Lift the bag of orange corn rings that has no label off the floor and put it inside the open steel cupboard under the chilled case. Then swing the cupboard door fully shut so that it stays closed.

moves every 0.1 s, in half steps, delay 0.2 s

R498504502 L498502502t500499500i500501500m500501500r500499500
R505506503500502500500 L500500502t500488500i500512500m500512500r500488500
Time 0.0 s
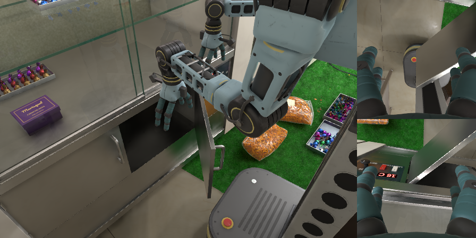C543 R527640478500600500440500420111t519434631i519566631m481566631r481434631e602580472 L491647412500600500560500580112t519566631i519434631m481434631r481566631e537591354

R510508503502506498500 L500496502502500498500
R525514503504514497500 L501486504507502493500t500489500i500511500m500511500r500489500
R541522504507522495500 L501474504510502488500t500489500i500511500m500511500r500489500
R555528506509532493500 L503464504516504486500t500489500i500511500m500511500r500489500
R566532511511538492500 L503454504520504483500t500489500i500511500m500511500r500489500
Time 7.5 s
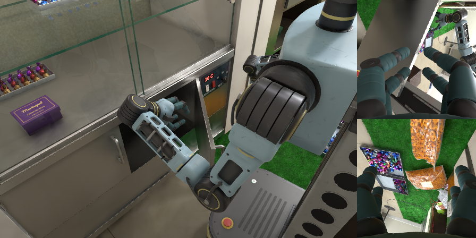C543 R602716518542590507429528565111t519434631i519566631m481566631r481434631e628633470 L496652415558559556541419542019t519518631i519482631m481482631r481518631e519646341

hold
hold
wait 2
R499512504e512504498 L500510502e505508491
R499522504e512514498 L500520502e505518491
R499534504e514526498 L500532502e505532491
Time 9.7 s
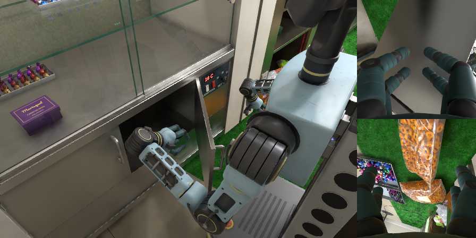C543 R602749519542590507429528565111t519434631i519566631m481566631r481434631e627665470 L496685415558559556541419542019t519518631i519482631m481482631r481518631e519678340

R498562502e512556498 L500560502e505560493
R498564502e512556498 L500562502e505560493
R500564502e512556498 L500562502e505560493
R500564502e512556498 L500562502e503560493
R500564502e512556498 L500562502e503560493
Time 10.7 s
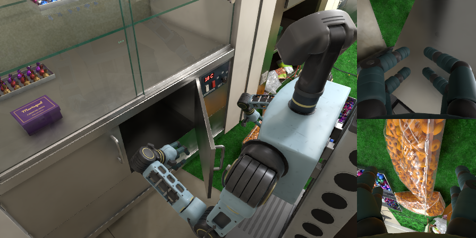C543 R602771519542590507429528565111t519434631i519566631m481566631r481434631e628688470 L495707415558559556541419542019t519518631i519482631m481482631r481518631e519701341

L500510502
hold
hold
hold
R505516503
R511530507
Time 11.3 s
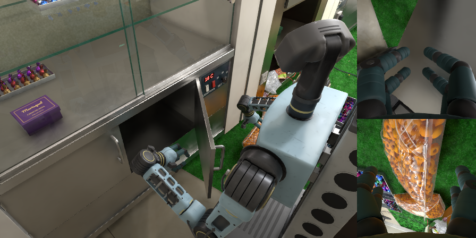C543 R602773519542590507429528565111t519434631i519566631m481566631r481434631e629690470 L495709415558559556541419542019t519518631i519482631m481482631r481518631e519704341

R522552511
R530572514
R536584515
R536588513
R534580511
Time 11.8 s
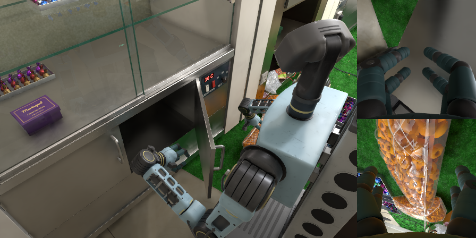C543 R606782520542590507430528565111t519434631i519566631m481566631r481434631e624692469 L495709415558559556541419543019t519518631i519482631m481482631r481518631e519704341

R529570508t500506500i500494500m500494500r500506500
R521554507t500512500i500488500m500488500r500512500
R515540508t500512500
R507528505t500511500i500489500m500489500r500511500
Rt500512500i500489500m500489500r500511500
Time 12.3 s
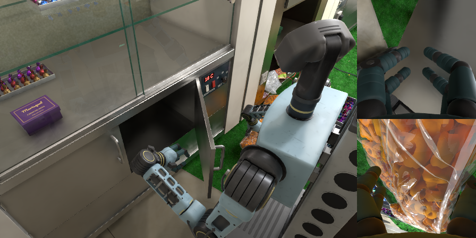C543 R612794522542590507429528565097t519443631i519557631m481557631r481443632e615694470 L495709415558559556541419543019t519518631i519482631m481482631r481518631e519704341

Rt500512500i500489500m500489500r500511500
Rt500502500i500496500m500496500r500504500
Rt500498500i500495500m500495500r500504500
Ri500495500m500495500r500504500
hold
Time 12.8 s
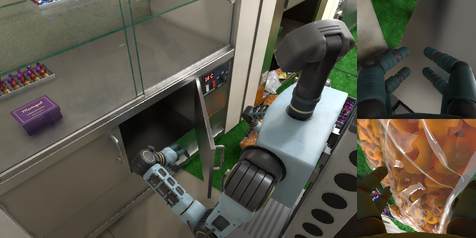C543 R612795522542590507429528565084t519448631i519548631m481549631r481452631e614694470 L495709415558559556541419542019t519518631i519482631m481482631r481518631e519704341

Ri500495500m500495500
Ri500495500m500494500
Ri500495500
Ri500495500m500494500
Ri500495501m500494501r500499500
R501508504i500494501
Ri500495500m500494500
Ri500501500m500495500
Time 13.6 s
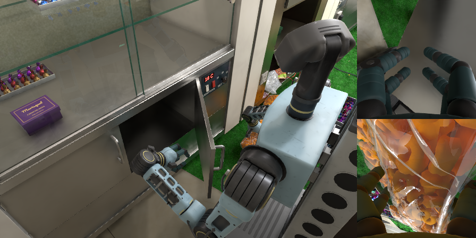C543 R612795522542590507429528565079t519446630i519541631m481544631r481451631e614694470 L495709415558559556541419542019t519518631i519482631m481482631r481518631e519704341

Ri500501500m500495500r500501500
Rm500495500
Rr500501500
Rm500495500r500501500
Ri500500499m500495500
hold
Rm500495500
Rt500506501i500495500r500506501
Rt500511501i500486500m500487499r500515501
Rt500517501i500478498m500479497r500523500
Rt500517501i500478498m500477497r500523499
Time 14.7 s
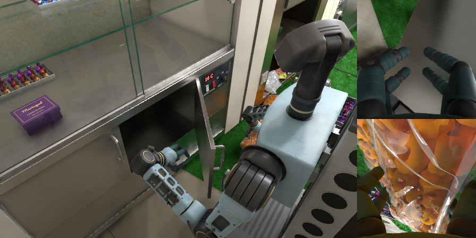C543 R612795522542590507429528565079t519446631i519541630m481540631r481450631e614694470 L495709415558559556541419542019t519518631i519482631m481482631r481518631e519704341

Rt500517500i500480497m500478496r500522498
Rt500517499i500482496m500481496r500520497
Rt500517498i500483496m500482496r500520496
Rt500517498i500484496m500482496r500519496
Rt500517497i500484495m500482495r500519495
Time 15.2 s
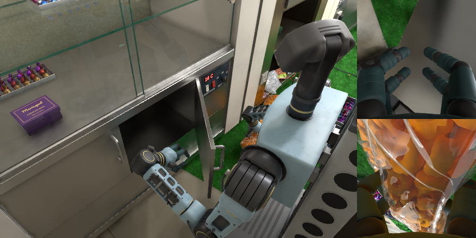C543 R612795522543590507429528565048t519460631i519524630m481524630r481466631e614694470 L496709415558559556541419542019t519518631i519482631m481482631r481518631e519704341

Rt500516498i500484495m500483495r500519495
Rt500515498i500484495m500483495r500519495
Rt500515498r500519496
Ri500485495m500484494r500518495
Rt500514497i500485495m500484494r500518495
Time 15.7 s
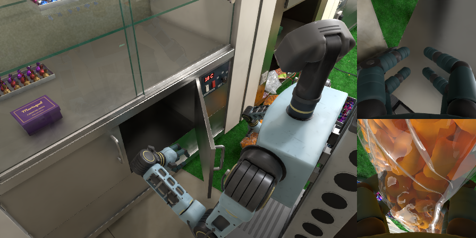C543 R612795522543590507429528565033t519468630i519517629m481516629r481473630e614694470 L496709415558559556541419542019t519518631i519482631m481482631r481518631e519704341

Rt500514497i500485495m500484494
Rr500518495
Rt500513497i500486495m500485494
R499500504t500513498i500486495e522492495 L500494502e503494495
R499486504i500486495m500485495r500517495e522478495 L500480502e503480495
R501466504t500513497m500485494e527462494 L500460502e503464495
R499448504t500513497i500485494m500484494r500517495e534450495 L498444500e501452496
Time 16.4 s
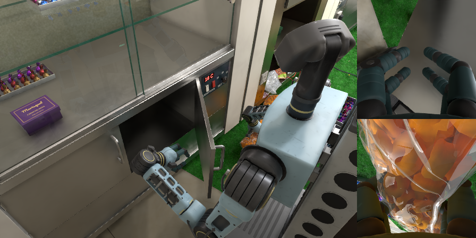C543 R612794522543590507429528565024t519473630i519513629m481513629r481477630e614693470 L496708415558559556541419543019t519518631i519482631m481482631r481518631e519703341

R501440506i500484494m500484493r500518494e534444495 L498438500e501446496
R501442504502500500500t500512497m500483493r500518494e528442496 L498442500e501446496
R501444504i500484494e522442497 L500448502e503444493
R499446504t500512497r500518494e518442497 L500448502e505444493
R499446504e516442498 L500446502e505444493
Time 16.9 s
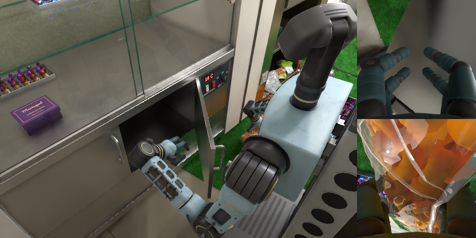C543 R612783522542591508429527565019t519476630i519512629m481511629r481479630e617683470 L495697415558559556541419542019t519518631i519482631m481482631r481518631e518693341

R499448504m500483493e514442498 L500446502e505444493
R499450504i500484493r500518493e510442497 L498450502e505444493
R499460504t500512497e496444499 L498460502e509444491
Re494460499 L498476502e509462491
R498490502500500498500 Le507480491
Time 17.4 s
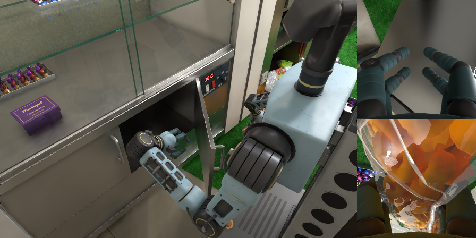C543 R612772522542591508429527565017t519477630i519511629m481510630r481480631e616672470 L495686415558559556541419543019t519518631i519482631m481482631r481518631e518682341

R499500504i500484493m500483492r500518493 L500498502
hold
hold
R499504504r500518493
hold
